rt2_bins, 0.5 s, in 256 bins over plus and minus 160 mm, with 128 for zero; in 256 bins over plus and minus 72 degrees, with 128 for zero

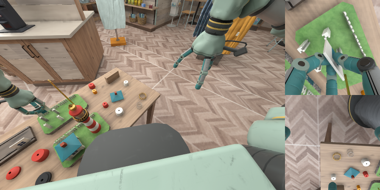R 383 -280 1082, 0 0 -100, -23 97 0, 142, tips 0 -82 147, 71 41 147, -71 41 147. L 456 514 865, 0 1 -100, 76 65 0, 0, tips 0 9 146, 5 -5 144, -5 -5 145. Base. Camera 99 -12 1338, 61 -10 -79, -17 -99 0

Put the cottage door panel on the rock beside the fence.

0 128 128 128 128 128 128 0 128 128 128 128 128 128 128 128 128 128 128 120 129 125 128 227 128 128 128 128 128 128 128 128 128 128 128 128
